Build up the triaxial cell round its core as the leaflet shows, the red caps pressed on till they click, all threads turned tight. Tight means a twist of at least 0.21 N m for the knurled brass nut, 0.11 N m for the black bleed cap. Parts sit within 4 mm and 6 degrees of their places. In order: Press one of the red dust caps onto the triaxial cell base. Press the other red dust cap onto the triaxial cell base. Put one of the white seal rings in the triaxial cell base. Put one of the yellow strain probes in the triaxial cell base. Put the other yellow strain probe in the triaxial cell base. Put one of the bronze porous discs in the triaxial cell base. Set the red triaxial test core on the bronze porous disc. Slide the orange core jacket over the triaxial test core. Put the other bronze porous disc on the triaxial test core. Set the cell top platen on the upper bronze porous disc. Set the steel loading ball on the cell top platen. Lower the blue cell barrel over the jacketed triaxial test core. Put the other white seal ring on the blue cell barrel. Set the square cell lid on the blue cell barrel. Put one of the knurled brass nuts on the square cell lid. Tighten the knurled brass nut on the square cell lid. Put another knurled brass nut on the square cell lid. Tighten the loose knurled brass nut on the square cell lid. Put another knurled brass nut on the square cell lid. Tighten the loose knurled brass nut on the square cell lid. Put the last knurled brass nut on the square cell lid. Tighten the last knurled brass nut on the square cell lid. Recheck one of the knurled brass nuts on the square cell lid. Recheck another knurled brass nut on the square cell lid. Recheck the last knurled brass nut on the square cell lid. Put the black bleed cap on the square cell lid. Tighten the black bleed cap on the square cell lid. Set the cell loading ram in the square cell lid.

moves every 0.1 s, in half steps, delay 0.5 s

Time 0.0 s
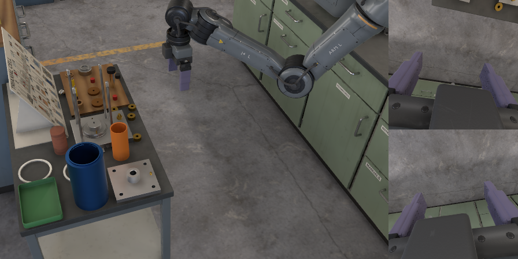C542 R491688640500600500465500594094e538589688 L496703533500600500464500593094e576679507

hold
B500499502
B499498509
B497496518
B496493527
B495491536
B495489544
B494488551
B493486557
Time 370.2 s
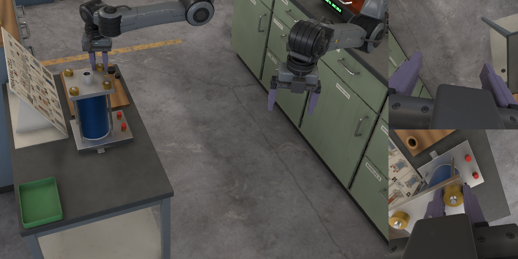C542 R426734588500600500600500505031e509676596 L571693487500600500401500512094e631668548

R500500500502540499500
R499500498502524499500e497498503
hold
hold
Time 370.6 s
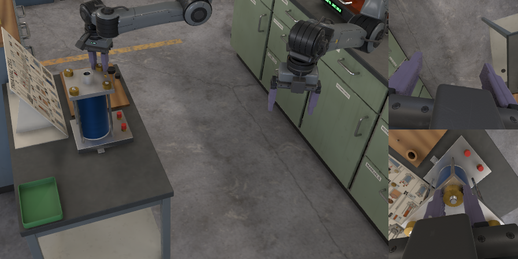C542 R426734588500600500594500465031e506675595 L571693487500600500401500512094e631668548

hold
R500500500500502500510
R500500500500502500509
hold
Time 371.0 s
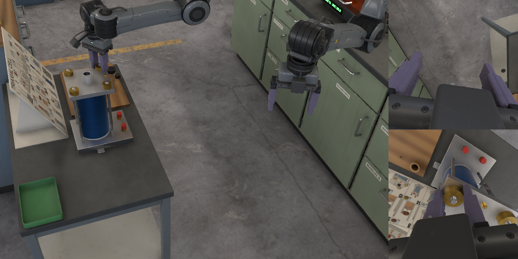C542 R426734588500600500586500449031e506675595 L571693487500600500401500512094e631668548

hold
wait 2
R499488498500496500500
R495464493500488500500
R488450481500470500500
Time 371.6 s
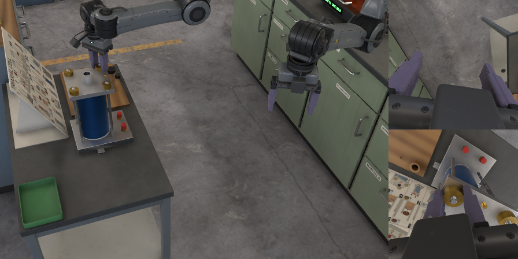C542 R426734588500600500586500449041e506675595 L571693487500600500401500512094e631668548

R480452463499450498500
R475462447497438499503
R474474444498434501500
R475484446500432500504
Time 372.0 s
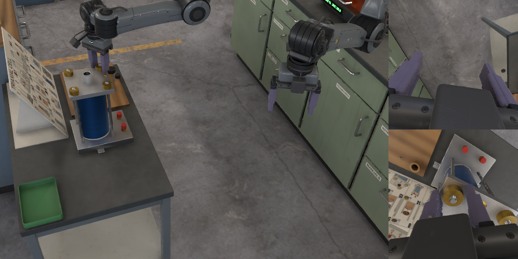C542 R426732588500600500587500451040e505675599 L571693487500600500401500512094e631668548

R475492447500432500500
R475498446498434501500
R475504446498434501500
R476512443500434500500
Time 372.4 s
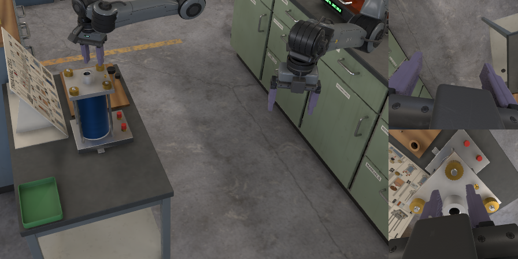C542 R421722579500600500599500488040e500673599 L571693487500600500401500512094e631668548

R475522441500436500500
R477524447498450501500
R483522460498470501500
R489514474500484500500
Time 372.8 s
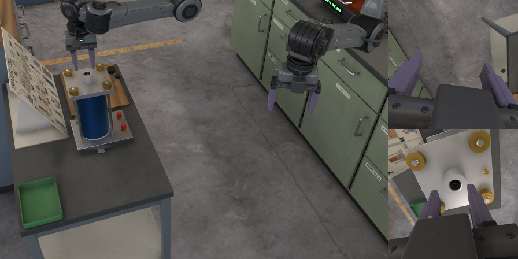C542 R416721567500600500592500539044e497671590 L571693487500600500401500512094e631668548

R497506488
hold
hold
hold
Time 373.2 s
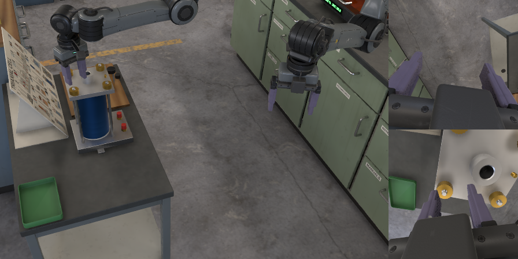C542 R411725556501600500569499572044e494668582 L571693487500600500401500512094e631668548

hold
R499516503
R499530503499502503475
R500532500
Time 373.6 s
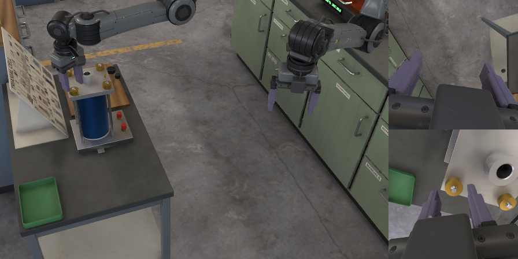C542 R410727552501600500564499577044e493667580 L571693487500600500401500512094e631668548

R500528500
R498516501
hold
hold
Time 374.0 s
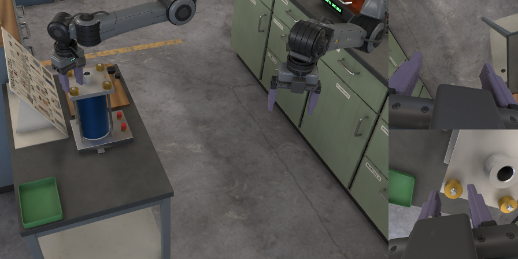C542 R410730553500600500565500576044e494667579 L571693487500600500401500512094e631668548

hold
hold
R500508500500526500500
R500508500500554500500
R500508500500564500500
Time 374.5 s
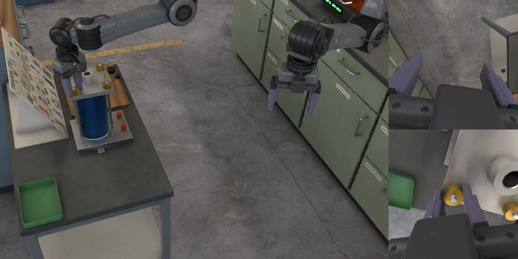C542 R410733553500600500565500576031e494667578 L571693487500600500401500512094e631668548

R500508500500562500500
R500506500501548502500
R500504500501532502500
R500504500500524500500
R500500500500498500500
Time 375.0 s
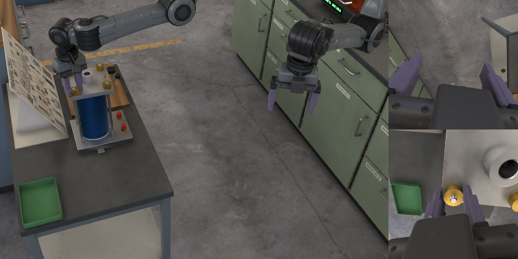C542 R410733553500600500582500557032e493666577 L571693487500600500401500512094e631668548

hold
R500500500500494500500
hold
hold
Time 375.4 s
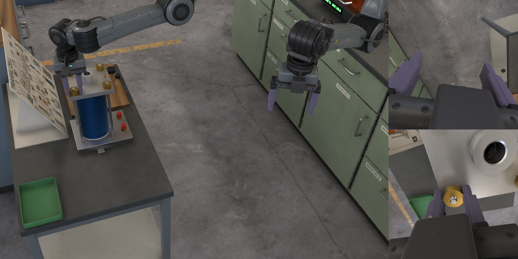C542 R410733553500600500596500528030e492664574 L571693487500600500401500512094e631668548

R500500500500524500500
R500500500500550500500
R500500500500560500500
R500500500500560500500
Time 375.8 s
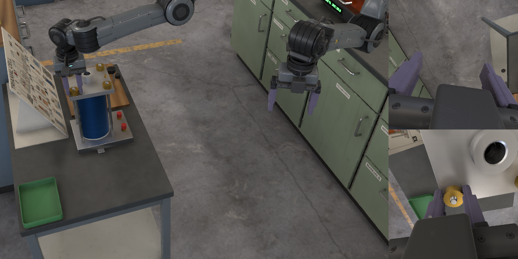C542 R410733553500600500595500532030e492664574 L571693487500600500401500512094e631668548

R500500500500552500500
R500500500500540500500
R500500500500524500500
hold
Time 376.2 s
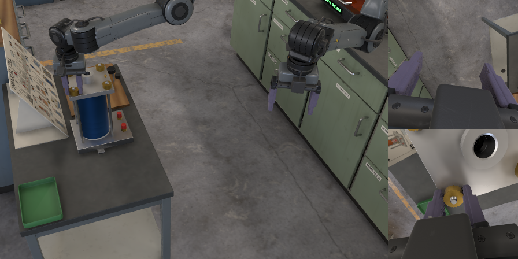C542 R410733553500600500600500504032e491663571 L571693487500600500401500512094e631668548

hold
R500500500500500500510
hold
hold
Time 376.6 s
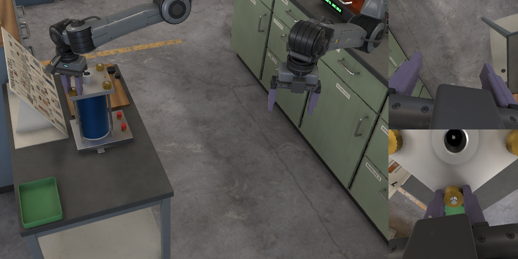C542 R410734553500600500597500476031e489661569 L571693487500600500401500512094e631668548

hold
R500496500
R499480503
R496460506500498500500
R491448519500486500500
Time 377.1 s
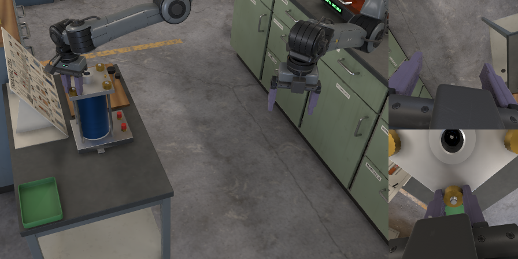C542 R410734553500600500597500474037e489660568 L571693487500600500401500512094e631668548

R487448536500472500503
R483466553501458497500
R477484562501448497500
R476496565500444500500
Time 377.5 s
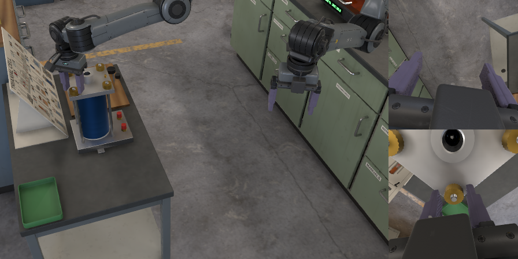C542 R410730554500600500597500474041e489661569 L571693487500600500401500512094e631668548

R477504564498446501500
R480512559500452500500
R482518549500462500500
R488524529500478500500
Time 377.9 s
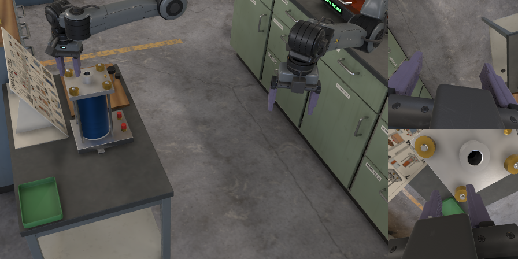C542 R405721564500600500600500505041e486662581 L571693487500600500401500512094e631668548

R496526511500492500500
R498518501
R500506500501500502500
hold
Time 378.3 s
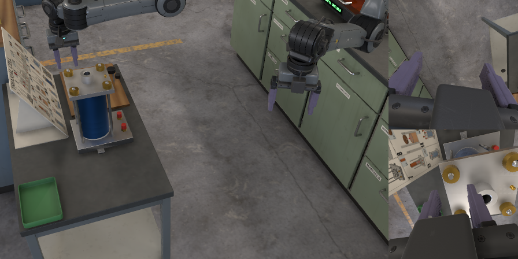C542 R401723576500600500593500537044e486663585 L571693488500600500401500512094e631668548

hold
R501516502
R499530503500500500475
R501532502
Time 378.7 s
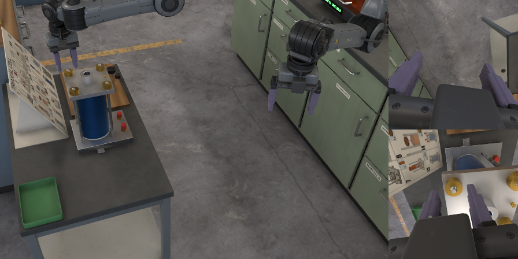C542 R400727578501600500590500543044e485663585 L571693487500600500401500511094e631668548

R500526500
R500516500500502500500
hold
hold
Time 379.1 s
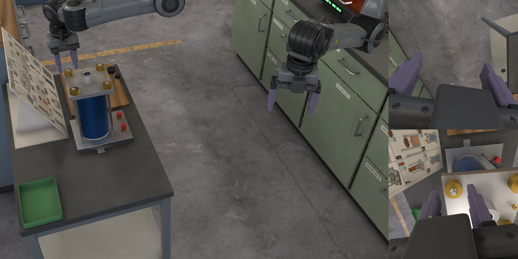C542 R400729579500600500590500543044e486663584 L571693487500600500401500512094e631668548

hold
hold
R500506500500526500500
R500506500500554500500
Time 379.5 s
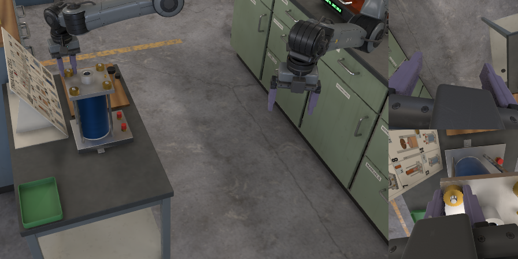C542 R400733579500600500590500543031e485662583 L571693487500600500401500512094e631668548

R502506499500564500500
R501504497500566500500
R500500500500498500500
hold
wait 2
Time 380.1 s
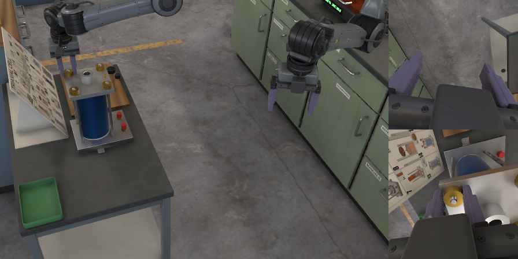C542 R400734579500600500598500519031e483660580 L571693488500600500401500512094e631668548

hold
R500498500500526500500
R500498500500552500500
R500498500500560500500
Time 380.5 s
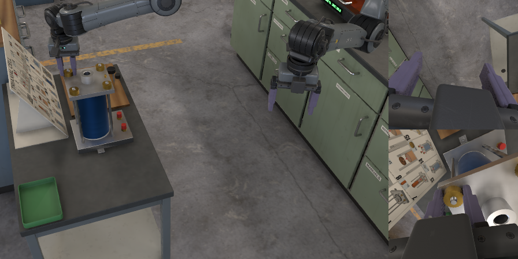C542 R400734579500600500599500515031e483660580 L571693487500600500401500511094e631668548

R500500500500558500500
R500500500500550500500
R499498498502540499500
R498498501502524499500
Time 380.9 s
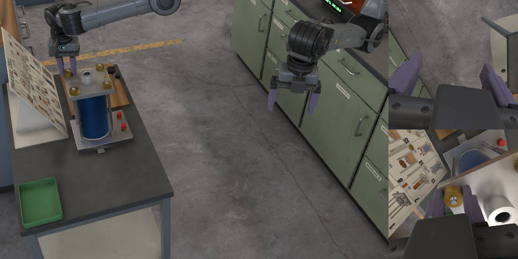C542 R400734579500600500600500497032e482659579 L571693487500600500401500512094e631668548

R498498501500508500500
hold
hold
R498498501500502500510
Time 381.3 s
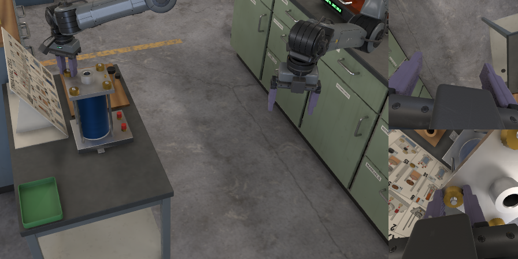C542 R400734579500600500593500464031e480656576 L571693487500600500401500512094e631668548

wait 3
R500500500
hold
R502490499500496500500
R500470500500486500500
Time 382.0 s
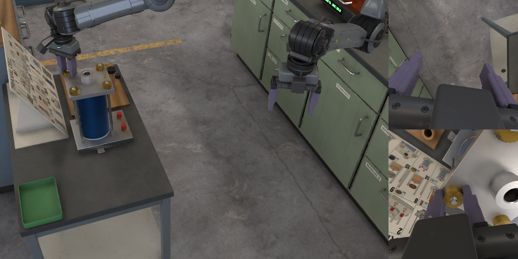C542 R400734579500600500591500458030e479655576 L571693487500600500401500512094e631668548

R504460498499470503500
R510460493500452504500
R520468487501442506500
R525478483501438508500
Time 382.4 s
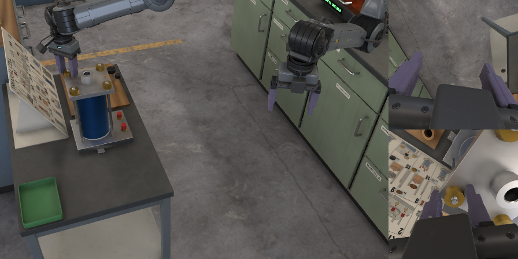C542 R400733579500600500591500459040e479655576 L571693487500600500401500512094e631668548

R527486482501438508503
R526490485501438508500
R526492485504438509500
R526494485504438509500
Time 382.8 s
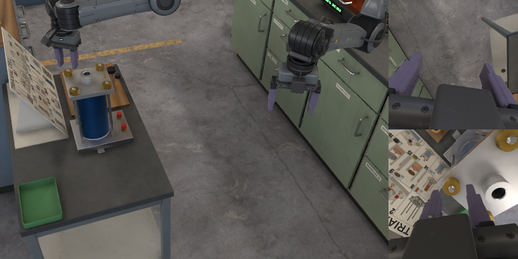C542 R402724578496600500599504490040e484661580 L571693487500600500401500512094e631668548

R525496483505438507500
R525494483507438506500
R526496485507438506500
R527498486507438506500
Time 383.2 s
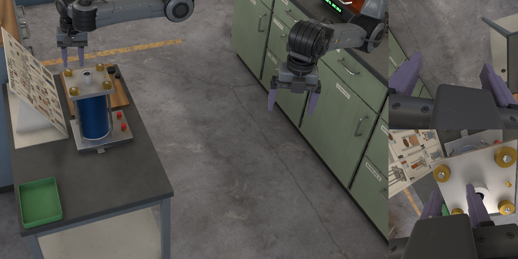C542 R408721574490599498592510537044e495669587 L571693487500600500401500512094e631668548

R529500486508438503500
R529502486508438499500
R529504487509438496500
R532506488508440494500
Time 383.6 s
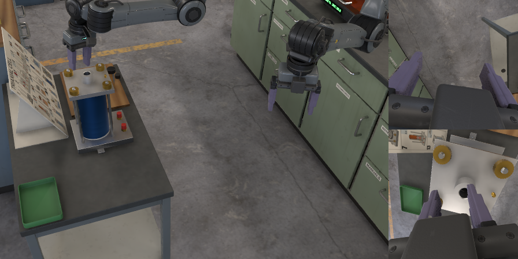C542 R414720570486599497564512576043e504674591 L571693487500600500401500512094e631668548

R534510488508440492500
R534514488507440491500
R537516489506440489500
R538518488506440489500
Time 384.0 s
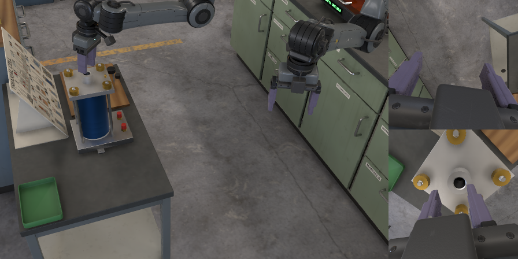C542 R420720568486599497527507596043e509676593 L571693487500600500401500512094e631668548

R538518488504452489500
R535516489502472495500e527506497
R524512494501486497500
R510506498
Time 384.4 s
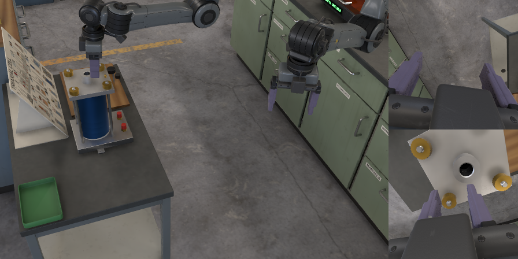C542 R428723565495600498475500597043e514678595 L571693487500600500401500512094e631668548

hold
hold
hold
R500516500
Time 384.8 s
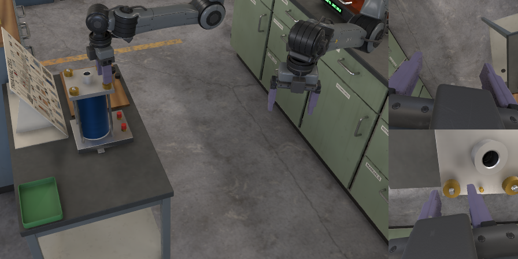C542 R435726563500600500452500587043e518679595 L571693487500600500401500512094e631668548

R500532500498500501475
R502534499
R501528497
R499516498
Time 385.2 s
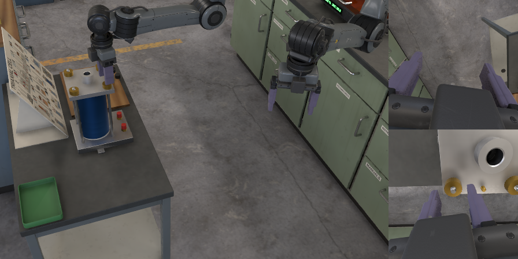C542 R436727563500600500451500587043e519679595 L571693487500600500401500512094e631668548

hold
hold
hold
hold
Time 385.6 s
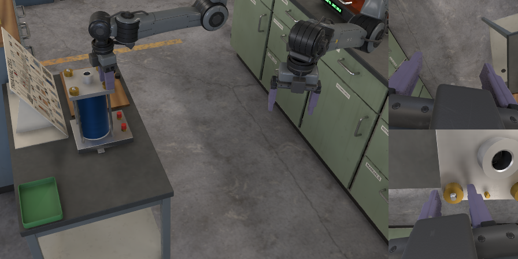C542 R436733563500600499451501587043e520679593 L571693487500600500401500512094e631668548

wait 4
R502500499
R502500499500500500500
hold
hold
R502502499500528500500
R502502499500556500500
R502500499500564500500
R502500499499564498500
